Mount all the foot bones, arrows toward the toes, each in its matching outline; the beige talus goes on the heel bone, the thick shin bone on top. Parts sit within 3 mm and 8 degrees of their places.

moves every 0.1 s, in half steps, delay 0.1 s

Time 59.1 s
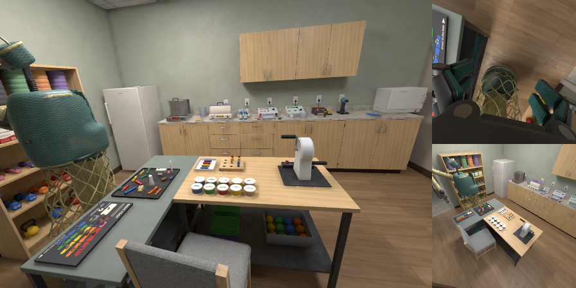C519 R222612432500600500401500511112e139468443

B499499508
B499499515
B500499522
R502500499 B500499529
B500499536
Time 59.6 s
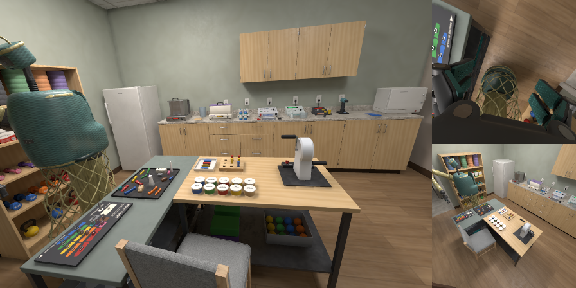C519 R230612433500600500400500505112e146467439

R503500501 B500499543
R503500501 B500499549
R503500501 B500499555
B500499559
B500499564
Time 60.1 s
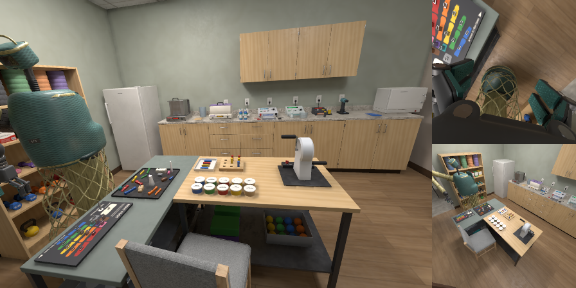C519 R254612438500600500401500486112e168468429

B501499568
B501499572
B501499576
B501499578
B501499580
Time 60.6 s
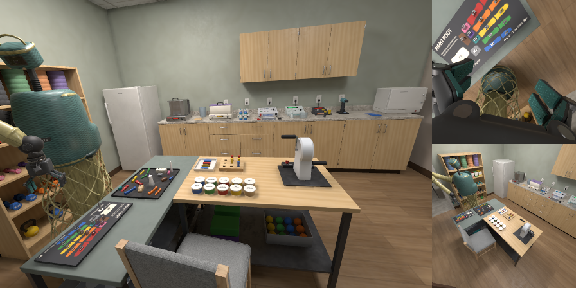C519 R287612453500600500408500460112e206468421

R501500502 B501499582
B501499583
B501499582
B501499582
B501499581
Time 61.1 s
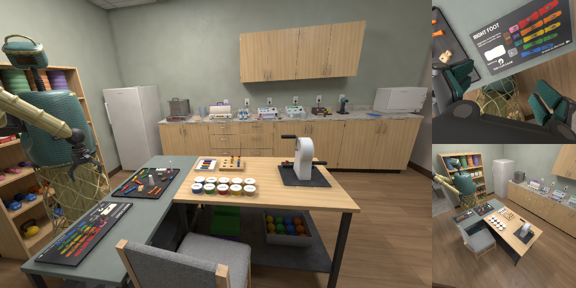C519 R318612480499600500426500433112e251468425

B501499581
B501499579
B501499576
B501499572
B502499569
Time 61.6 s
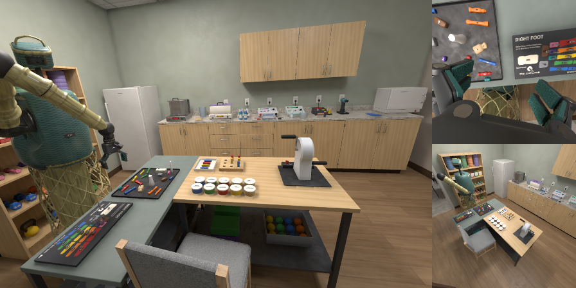C519 R338612515499600500449500414112e290468442

B502499565
B501498562
B501498556
R498498501 B501498549
B501498544
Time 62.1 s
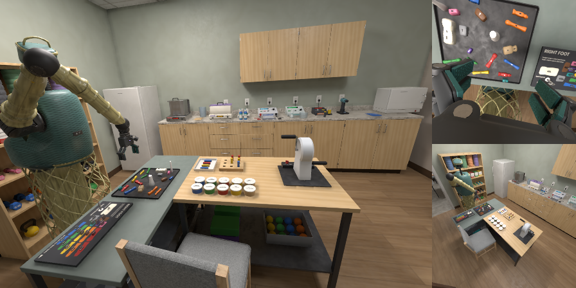C519 R345612545499600500471500404112e318468463

R499500498 B502498538
B502498532
B501498527
B501498519
R499498498 B501498512
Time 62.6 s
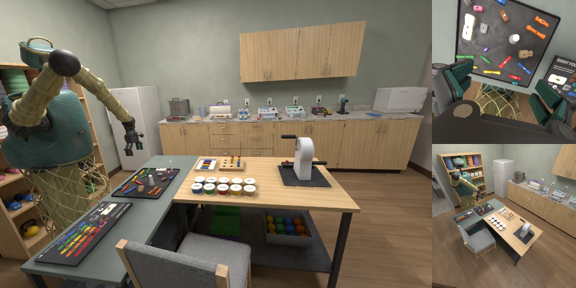C519 R347612561500600500483500401112e331468478

hold
hold
hold
hold
R488500499 B500500500
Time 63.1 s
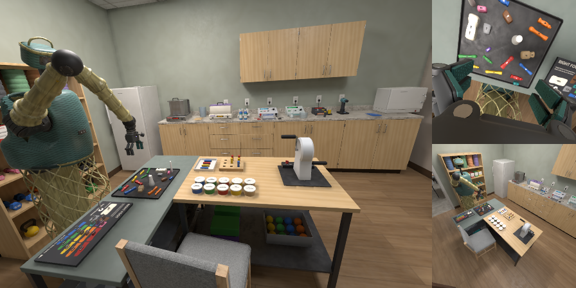C519 R347612562500600500484500401112e332468480

R477500498
R462498499
R450498498500498500500
R452498497
R461498497
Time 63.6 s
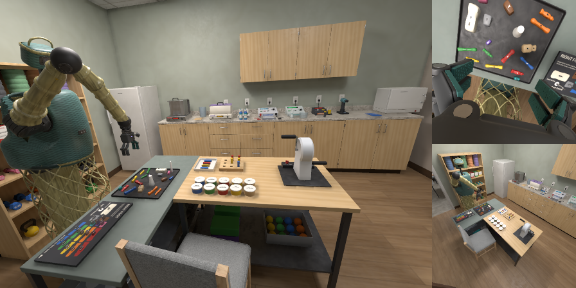C519 R338611562500600500485500401112e331465482

R472498498500500500500e491484513
R482500500
R489500501
R496500500
hold
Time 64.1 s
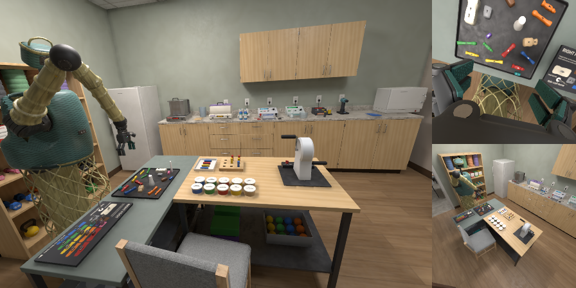C519 R332611562500600500485500401112e329462484

hold
hold
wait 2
R504488500500504500500
R509478500500510500500
R516478501500518500500
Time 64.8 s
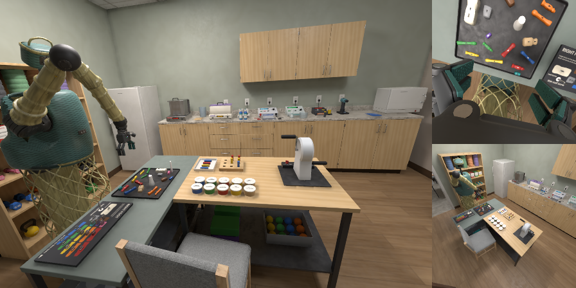C519 R332610562500600500484500401112e329461484

R524482504500526500500
R530486503500532500500
R534492501500536500500
R534496501500536500500
R533496504500536500500e498492514
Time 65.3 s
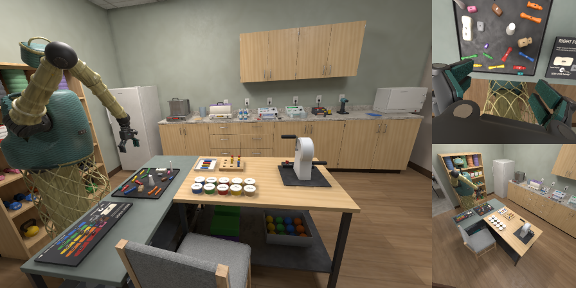C519 R339606562500600500459500409112e327459482

R533498504500536500500
R533500504499536498460
R532500502499536498460
R534500501502536499460
R534500501502536499460
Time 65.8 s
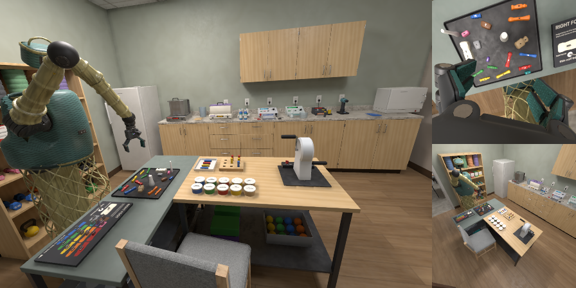C519 R349605562500600499430499429097e327458486

R534500501500536500465e498494519
R533498504500536500500e497494521
R534498506499536498500
R532500502499536498500
R534500501500536500500
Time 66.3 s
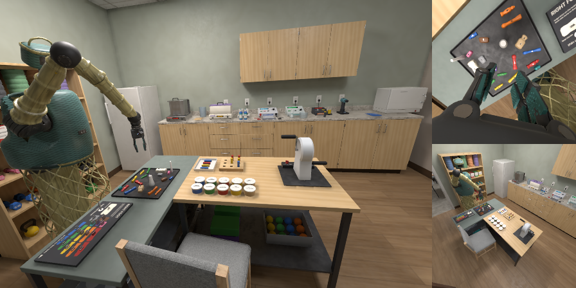C519 R358605563500600500410500457042e327458490

R534500501500536500500
R534500501500536500500
R533498504500536500500e500496522
R533498504499536498500
R533500504501538497500
